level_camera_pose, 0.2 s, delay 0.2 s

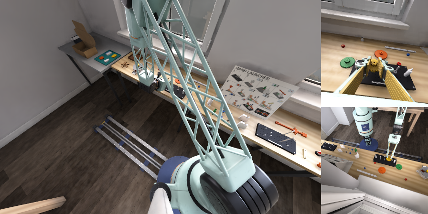R 74 706 741, 47 54 70, 83 0 -56, 27. Base. Camera 804, 0 84 54, 100 0 0
R518676435547554570583500444027 B500500500

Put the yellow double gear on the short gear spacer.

R518685435547554570583500444000
